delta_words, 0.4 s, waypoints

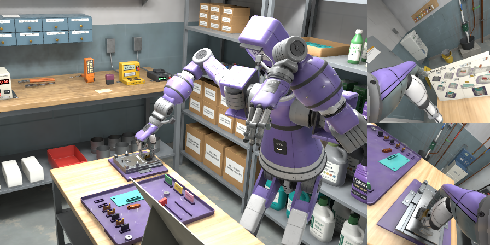R -134 772 1649, 7 100 4, -87 8 -48, 12, tips 16 27 124, 16 64 126, 7 45 63, -10 43 56. L 207 380 969, 0 100 0, 57 0 82, 96, tips 15 12 123, 21 -106 124, 4 -106 125, -13 -107 122. Base. Camera 834, 1 35 94, 100 -4 0

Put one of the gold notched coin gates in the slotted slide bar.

R right 1 down 2 tipnear 1 tipleft 2 close 12t502521493i503479493m500500500r500500500 L left 1 B500500500
